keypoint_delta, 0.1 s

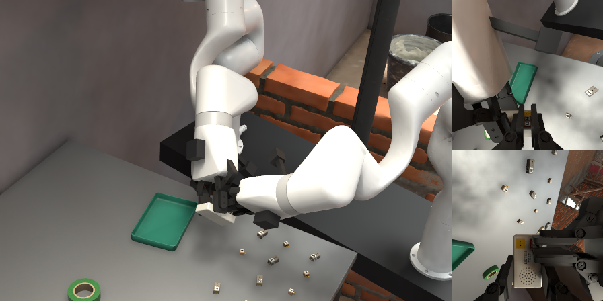R 43 973 1131, 4 61 -79, 59 -65 -48, 40. L 93 974 1126, -59 64 49, 78 61 13, 9. Camera 1108, 4 60 80, 100 -7 0

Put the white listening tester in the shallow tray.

R501497501510495495497508506 L502503491492496496506507498
